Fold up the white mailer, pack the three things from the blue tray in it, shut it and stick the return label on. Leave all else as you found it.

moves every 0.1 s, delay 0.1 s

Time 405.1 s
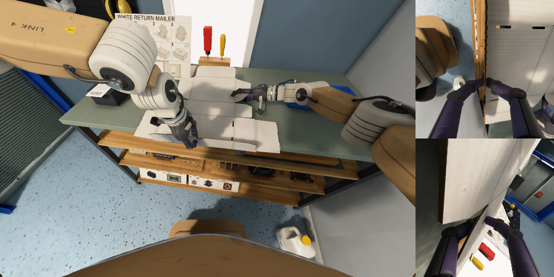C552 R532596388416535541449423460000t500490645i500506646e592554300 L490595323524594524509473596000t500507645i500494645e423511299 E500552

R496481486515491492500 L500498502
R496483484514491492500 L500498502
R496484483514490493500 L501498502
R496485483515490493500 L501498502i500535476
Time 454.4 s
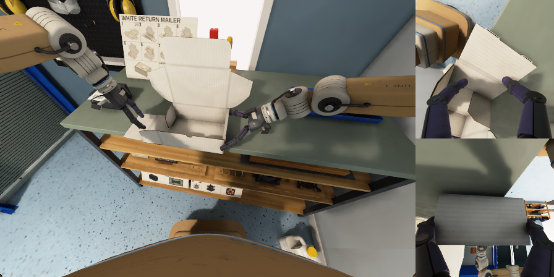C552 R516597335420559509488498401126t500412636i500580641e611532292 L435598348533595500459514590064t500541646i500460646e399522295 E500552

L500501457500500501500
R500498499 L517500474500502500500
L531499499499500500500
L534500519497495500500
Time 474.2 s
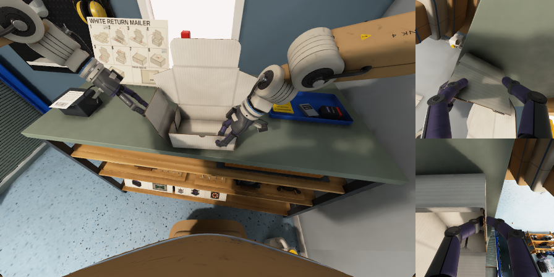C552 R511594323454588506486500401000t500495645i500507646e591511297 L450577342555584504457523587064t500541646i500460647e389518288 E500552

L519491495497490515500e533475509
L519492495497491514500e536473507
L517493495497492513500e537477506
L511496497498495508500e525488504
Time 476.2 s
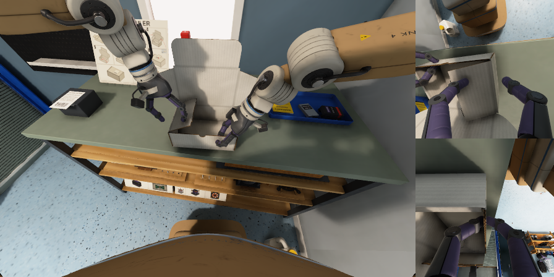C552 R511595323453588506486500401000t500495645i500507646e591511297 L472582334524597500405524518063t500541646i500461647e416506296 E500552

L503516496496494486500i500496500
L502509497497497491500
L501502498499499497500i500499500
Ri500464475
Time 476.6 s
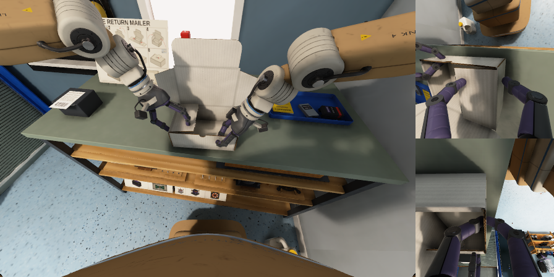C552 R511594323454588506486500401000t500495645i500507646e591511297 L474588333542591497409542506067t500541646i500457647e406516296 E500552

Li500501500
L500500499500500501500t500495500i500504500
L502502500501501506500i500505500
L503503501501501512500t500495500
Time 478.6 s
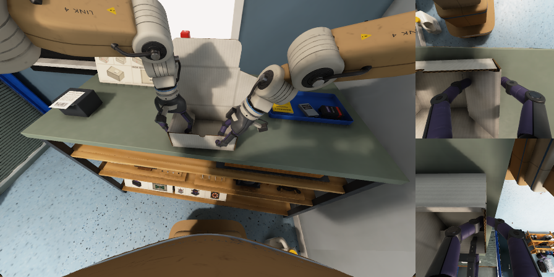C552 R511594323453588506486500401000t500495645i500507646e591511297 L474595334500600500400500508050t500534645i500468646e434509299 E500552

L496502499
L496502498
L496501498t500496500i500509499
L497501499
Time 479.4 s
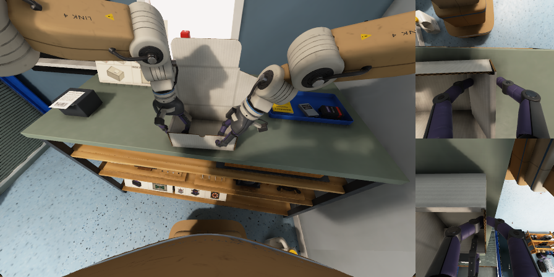C552 R510594323453588506486500401000t500495645i500507646e591511297 L471597334500600500400500508040t500528645i500472646e432510299 E500552

Lt500497500i500510498
L497499499
L497499499t500498500i500509498
Lt500498500i500509498
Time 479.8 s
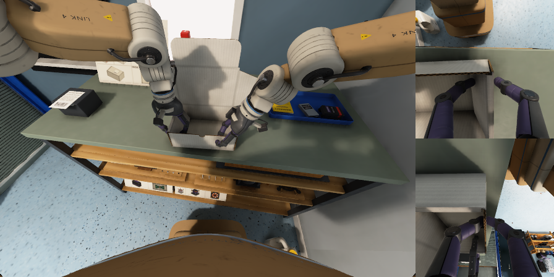C552 R510594323453588506486500401000t500495645i500507646e591511297 L471597334500600500400500508033t500525645i500475646e431511299 E500552

Lt500498500i500509498
Lt500498500i500509498
Lt500498500i500509498
Li500509498
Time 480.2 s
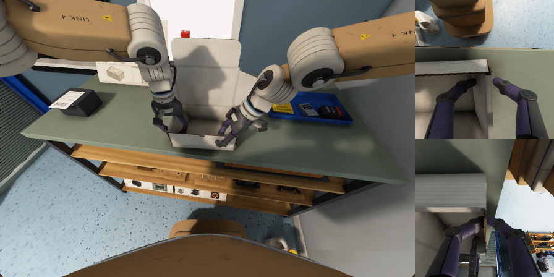C552 R510594323453588506486500401000t500495645i500507646e591511297 L470597334500600500400500508029t500522645i500477646e431511299 E500552

Lt500498500i500509498
Li500509498
Lt500498500i500509498
Li500509498
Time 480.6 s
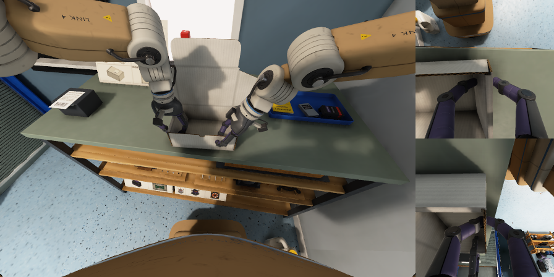C552 R510594323453588506486500401000t500495645i500507646e591511297 L470597334500600500400500508024t500520645i500479646e431511299 E500552

Lt500497499i500510497
Lt500496499i500512497
Lt500496499i500513496
Lt500495499i500514496
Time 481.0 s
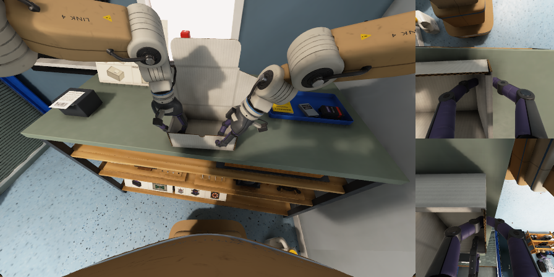C552 R510594323453588506486500401000t500495645i500507646e591511297 L470597334500600500400500508020t500518645i500482646e431511299 E500552

Lt500494498i500514495
Lt500493497i500516494
Lt500492497i500517493
Lt500491497i500518493
Li500520492
Lt500490496i500521491
Lt500489496i500522491
Lt500488495i500523490
hold
Rt500522487i500463474 Lt500486494i500525488
hold
Lt500485494i500527487
Lt500484493i500528486
Li500529485
Lt500483492i500530484
Lt500482492i500532484
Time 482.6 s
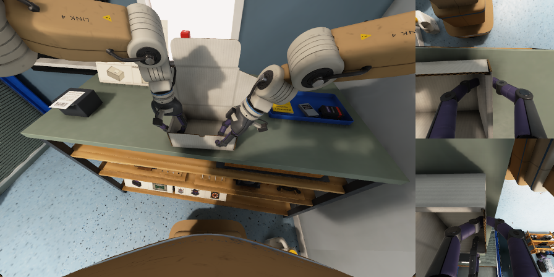C552 R510594323453588506486500401000t500494645i500507646e591511297 L470597334500600500400500508015t500516644i500484646e431511299 E500552

Lt500481491i500532483
Li500533482
Lt500480490i500534481
Lt500479489i500535480
hold
Lt500478488i500537478
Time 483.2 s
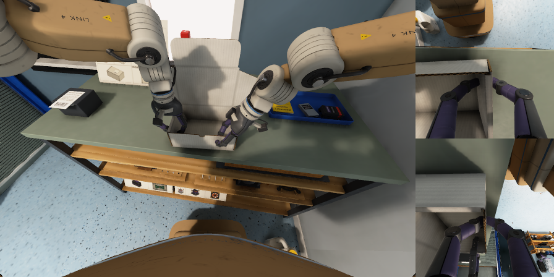C552 R510594323453588506486500401000t500494645i500507646e591511297 L470597334500600500400500508015t500516644i500484646e431511299 E500552

hold
hold
hold
hold
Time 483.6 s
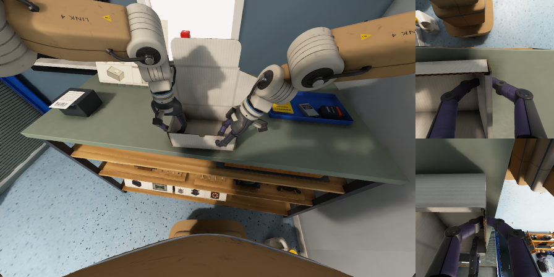C552 R510594323453588506486500401000t500494645i500507646e591511297 L470597334500600500400500508014t500515644i500485646e431511299 E500552

hold
hold
Lt500479490i500530482
Lt500478489i500525485
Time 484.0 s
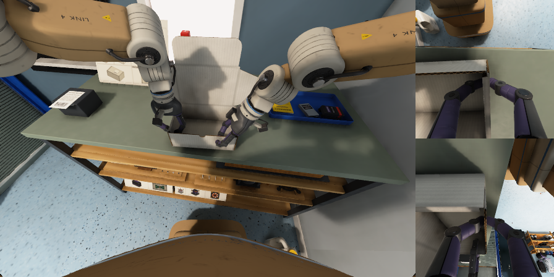C552 R511594322453588506486500401000t500495645i500507646e591511297 L470597334500600500400500508002t500513643i500494642e431511299 E500552

hold
Lt500488495i500515493
Lt500499499i500502499
Lt500502500i500499500
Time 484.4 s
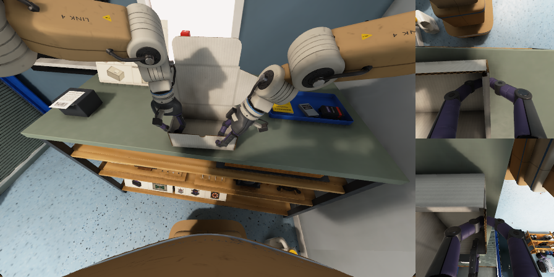C552 R511594322453588506486500401000t500495645i500507646e591511297 L470597334500600500400500508004t500513643i500493643e431511299 E500552

Lt500504499i500497499
Lt500510501i500487501
Lt500526502i500469502
Li500472503
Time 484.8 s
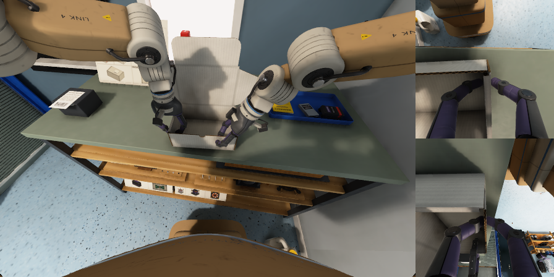C552 R511594322453588506486500401000t500494645i500507646e591511297 L470597334500600500400500508019t500521644i500486644e431511299 E500552

Lt500514501
hold
Li500497500
hold
L500498499
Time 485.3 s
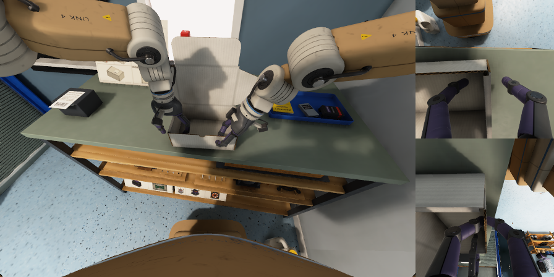C552 R511594322453588506486500401000t500494645i500507646e591511297 L470597334500600500400500508062t500540646i500461646e431511299 E500552

Li500499500
L499498498
L499490498
L498475499
L498465499500502500500e507475488
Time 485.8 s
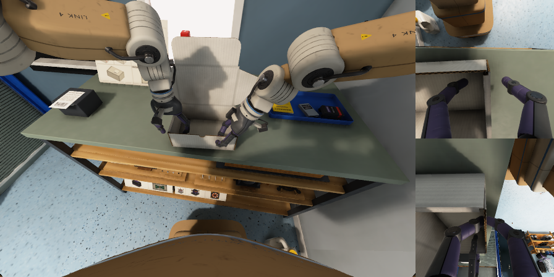C552 R511594322453588506486500401000t500495645i500507646e591511297 L470595334500600500400500508063t500540646i500461646e431510299 E500552

L498464500500506500500e510473486
L499473501500510500500
L499486502499515500500
L499496503499517500500
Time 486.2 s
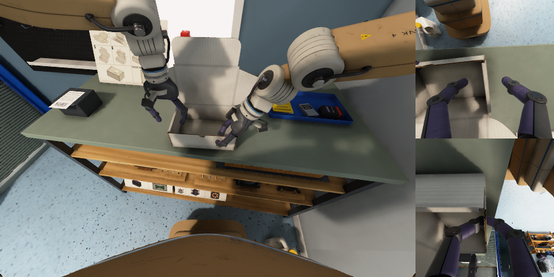C552 R511594323453588506486500401000t500494645i500507646e591511297 L470582335500600500401500517063t500540646i500461646e433500294 E500552

L500498504500518500500
L500498503501518500500
L500498502501518500500
L500499503500519500500
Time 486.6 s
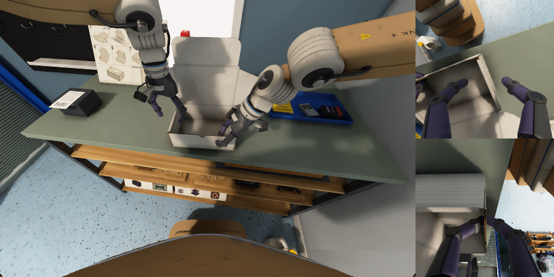C552 R511594322453588506486500401000t500494645i500507646e591511297 L470581337500600500409500542063t500540646i500461646e435499293 E500552

L500498503500518500500
L500498503500518500500
L500498503500518500500
L500498503501518500500
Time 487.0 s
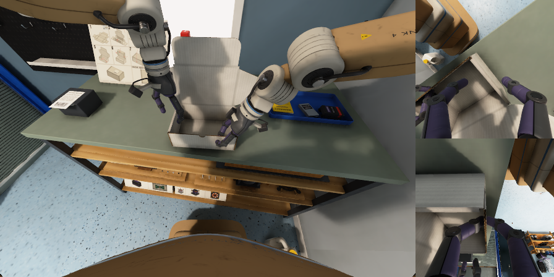C552 R511594323453588506486500401000t500494645i500507646e591511297 L470580339500600499425500566063t500540646i500461646e438498292 E500552

L500499503501518500500
L501500503500518500500
L501500503500518500500e507507504
L501500503500518500500
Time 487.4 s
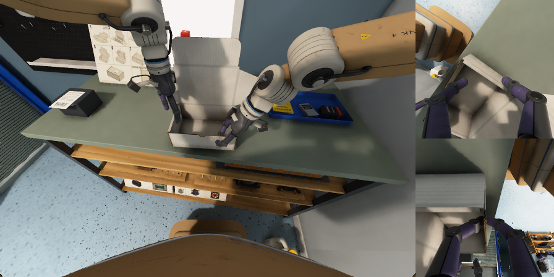C552 R511594323453588506486500401000t500494645i500507646e591511297 L470581341500600500446500584063t500540646i500461646e440498292 E500552

L501500503500518500500
L501500502501518500500e505507503
L500500502501518500500
L500500503500518500500
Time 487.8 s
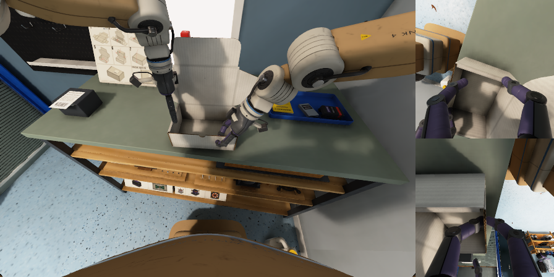C552 R511594323453588506486500401000t500494645i500507646e591511297 L471581343500600500472500596063t500540646i500461646e442500293 E500552

L501499503500518500500e508507503
L501502502500517500500
L500506502500515500500
L500509501501510500500
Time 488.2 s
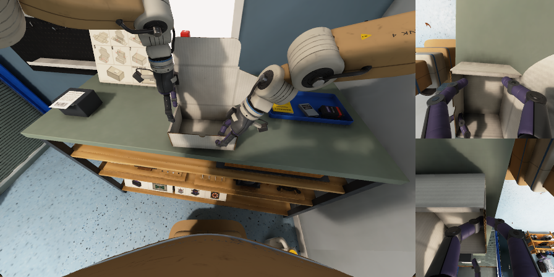C552 R511594323453588506486500401000t500494645i500507646e591511297 L471582344500600500499500600063t500540646i500461646e444502294 E500552

L500512499501504500500e499512507
L499511498
L499509499500500500500
Lt500500501i500499502
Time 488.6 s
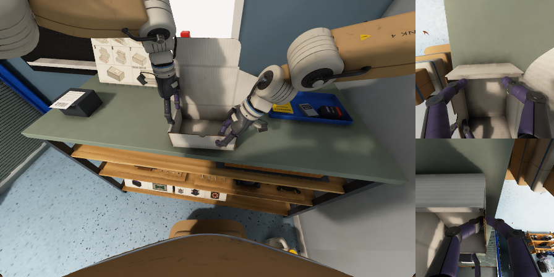C552 R511594323453588507486500401000t500494645i500507646e591511297 L472585345500600500508500600063t500540646i500460645e443504295 E500552

hold
Lt500501501
Li500500503
hold
Rt500513494i500478488 L498501497500500499500t500490500i500511501
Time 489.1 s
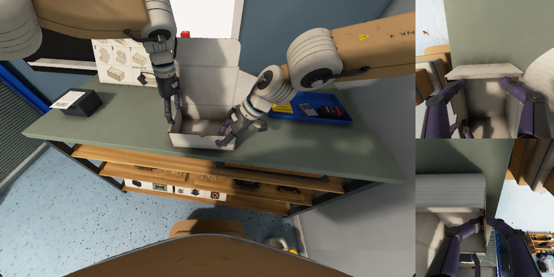C552 R511594323453588506486500401000t500494645i500507645e591511298 L472585346500600500508500600063t500540646i500460645e444505296 E500552

R500499499t500501499i500498499 L495487496501500498500t500488500i500512501
Rt500498500i500502500 L489476493502499494500t500488500i500512500
Rt500496500i500503500 L481475485503498488500t500489500i500512500
R499493498t500490500i500508500 L474481479504498483500t500490497i500514496
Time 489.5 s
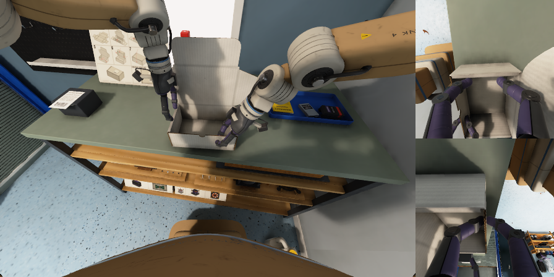C552 R511594323453588506486500401000t500493645i500509646e591511297 L470580344504600501508499600042t500529646i500470647e438500294 E500552

R499480498t500477500i500523500 L472485478504499482500t500497500i500503500
R503470499500502500500t500470501i500531501 L473486478504498482500t500493498i500510497
R512467499499506500500t500467500i500533500 L475487478504498482500t500486496i500520493
R521472500499509499500t500479500i500522500 L476488479503499483500t500499500i500503500
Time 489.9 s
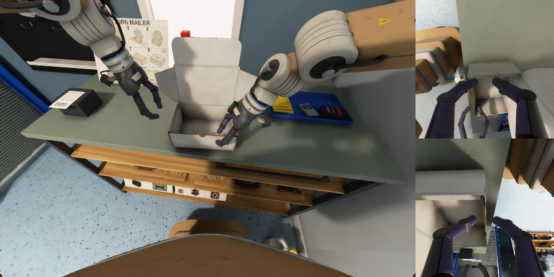C552 R512587323454588507485500401040t500471646i500527647e593507294 L459573336529595509504490599025t500521645i500480645e403499286 E500552

R529480501499512499500t500489500 L476488480503499483500t500505502i500493503
R532488501499514499500 L482491485502499487500
R532490501498515499500e520494485 L492495492
R532491502498514499500e517494486 L499498497500500498500
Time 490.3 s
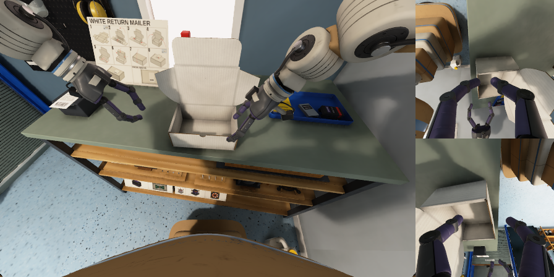C552 R523578324456589514468499405082t500450646i500549647e602503288 L450569328550585515499484599021t500520645i500482646e380508274 E500552

R530493502499513499500e516496487
R521494500499510499500 L501499499
hold
R502499499
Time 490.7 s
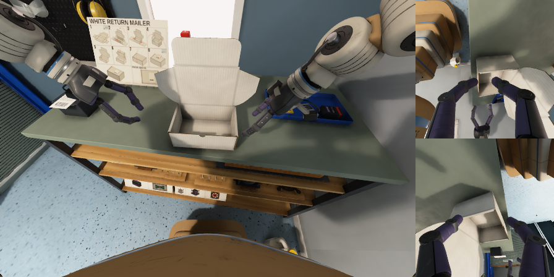C552 R535575325460590520450498413083t500450646i500549647e609501282 L450568328552584515498484599025t500521646i500480646e378508273 E500552

hold
hold
hold
B500500501
B498503510
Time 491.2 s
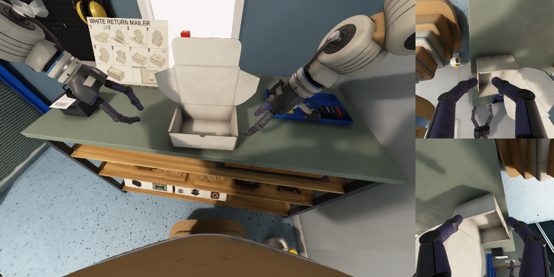C552 R535575325461590520450497414083t500450646i500549647e610501282 L450568328552584514498484599025t500521646i500480646e379508273 E500552

B495507526
R498498498 L498499498500500500500 B493511542
B492513550
B492512546
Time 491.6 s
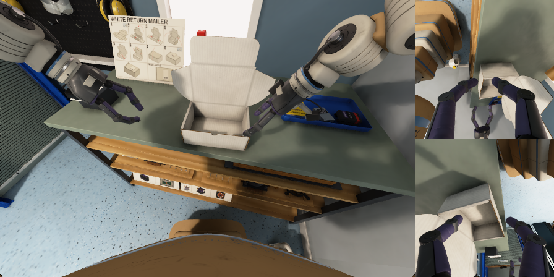C552 R535575324461590520450497414083t500450646i500549647e611501280 L449568328551585514498484599025t500521646i500480646e380508275 E500552

B494509534
B497505516
hold
hold
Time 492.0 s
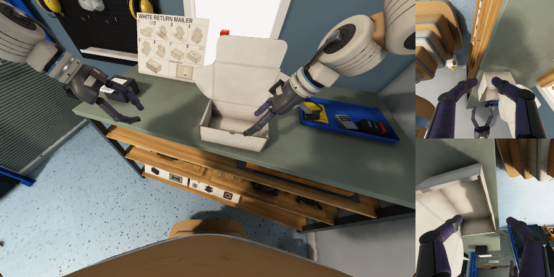C552 R536575325461590520450498414083t500450646i500549647e610501282 L450568328552584514498484599025t500521646i500480646e380508273 E500552

hold
hold
hold
hold
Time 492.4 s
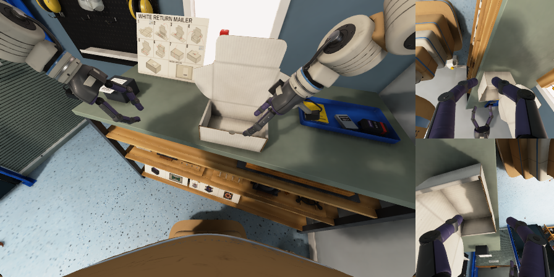C552 R535575325461590520450497414083t500450646i500549647e609501282 L450568328551585514498484599025t500521646i500480646e379508273 E500552

hold
R516499504500506500500
R531500510499513499500
R539500513499517499500
R541500515499518499500
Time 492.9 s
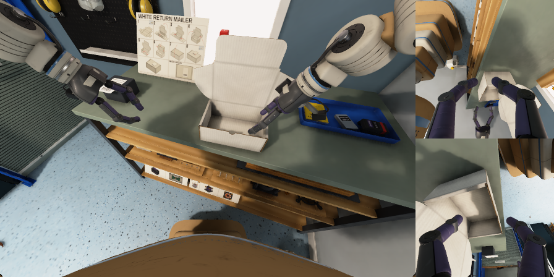C552 R542576327464590523442497419083t500450646i500549647e613502280 L450568328551585514498484599025t500521646i500480646e379508273 E500552

R543501515499518499500
R542501515499518499500e511503491
R542500515499519499500e508501492
R542500515499519498500
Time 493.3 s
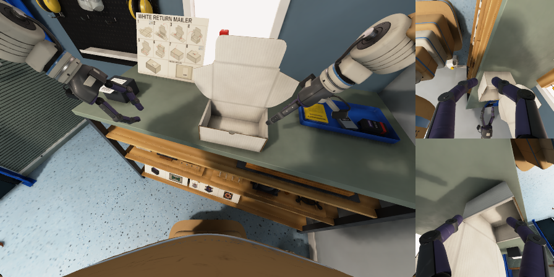C552 R560576334472591530422496438083t500450646i500549647e620504275 L450568328551585514498484599025t500521646i500480646e379508273 E500552

R541503517499518498500
R541505519499518499500
R539508521499517499500
R537510522499517498500
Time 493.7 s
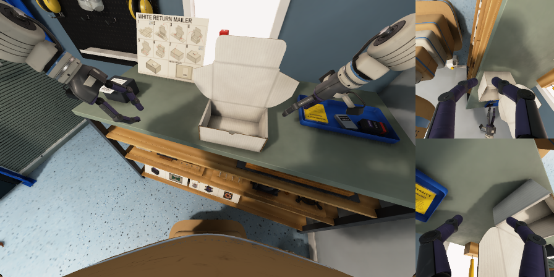C552 R579578342482592535408496461083t500450646i500549647e623506273 L450569328551585514498484599025t500521646i500480646e379508273 E500552

R535512522499516498500
R533512522500516499500
R533512522500516499500
R534511523500515498500e490514518
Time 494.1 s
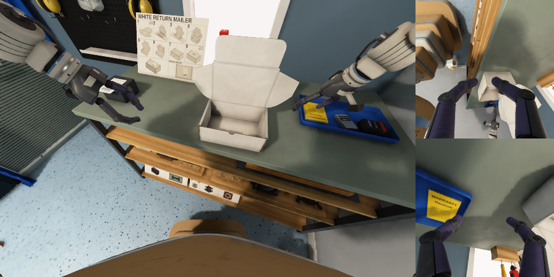C552 R595584353492593536401497485083t500450646i500549647e621510277 L450569328551585514498484599025t500521646i500480646e379508273 E500552

R534512523499515498500e488517520
R533512523499516499500
R533512523500516499500
R533512523500516498500
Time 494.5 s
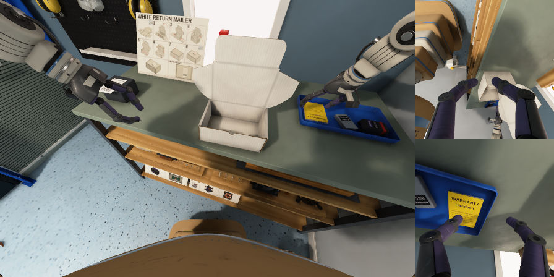C552 R610590363501594534400498509083t500450646i500549647e616516285 L450568328551585514498484599025t500521646i500480646e378508273 E500552

R530511521500514498500
R525509518500512498500
R513504510501507499500e469522520
R502499503e485512509
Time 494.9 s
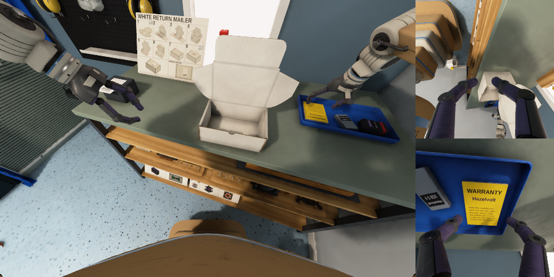C552 R624595372510594532405500530083t500450646i500549647e603524296 L450569328551585514498484599025t500521646i500480646e378508273 E500552

R499498499e494504503
Re497502502
hold
hold
